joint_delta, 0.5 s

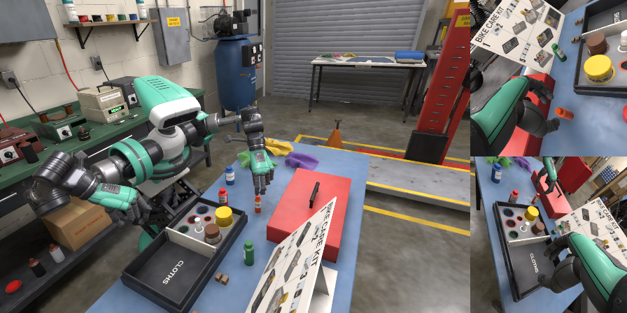R joints 4 95 53 89 121 -98 -36, 460 -433 205, 0 0 -100, 64 77 0, 36, tips 15 22 124, 23 72 125, 6 72 125, -10 40 66, -22 39 59. L joints 125 25 -84 85 92 -67 17, 616 -33 115, 0 0 -100, -70 71 0, 38, tips 15 -20 124, 24 -73 125, 6 -73 125, -10 -40 66, -22 -39 60. Torso joints 88. Base. Camera 987 -665 663, -51 70 -49, 82 57 -5

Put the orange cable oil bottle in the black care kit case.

R500500500500500500500501i500500500m500500500r500500499l501500499 L492504496510491507506501t500500500i500500500m500500500r500500500l500500500 B500500500
